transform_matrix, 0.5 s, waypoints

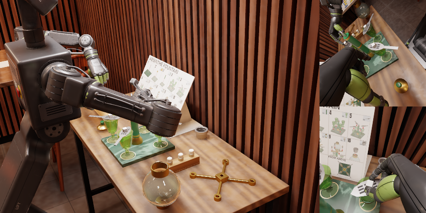R 441 -43 159, 9 53 -84, 100 -7 7, 7, tips 15 31 125, 16 62 126, 6 44 68, -10 41 61, -22 40 55. L 298 277 214, 0 0 -100, 0 100 0, 72, tips 15 12 123, 15 -106 124, 6 -43 74, -10 -40 66, -22 -39 59. Base. Camera -186 -1270 858, 42 80 -43, 87 -49 -7
right matrix: 0.021 0.995 0.093 0.441 0.846 -0.067 0.528 -0.043 0.532 0.067 -0.844 0.159; gripper: 0.007; thumb: 0.015 0.031 0.125; index: 0.016 0.062 0.126; middle: 0.006 0.044 0.068; ring: -0.010 0.041 0.061; little: -0.022 0.040 0.055
left matrix: -1.000 0.000 -0.001 0.298 0.000 1.000 -0.003 0.277 0.001 -0.003 -1.000 0.214; gripper: 0.072; thumb: 0.015 0.012 0.123; index: 0.015 -0.106 0.124; middle: 0.006 -0.043 0.074; ring: -0.010 -0.040 0.066; little: -0.022 -0.039 0.059
base: 0.000 0.000 0.000

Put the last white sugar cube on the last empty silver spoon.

right matrix: 0.021 0.995 0.093 0.441 0.846 -0.067 0.528 -0.043 0.532 0.068 -0.844 0.173; gripper: 0.016; thumb: 0.015 0.025 0.124; index: 0.015 0.068 0.125; middle: 0.006 0.044 0.072; ring: -0.010 0.041 0.065; little: -0.021 0.039 0.059
left matrix: -1.000 0.000 -0.001 0.298 0.000 1.000 -0.002 0.277 0.001 -0.002 -1.000 0.214; thumb: 0.015 0.012 0.124; middle: 0.006 -0.044 0.073; little: -0.021 -0.039 0.059
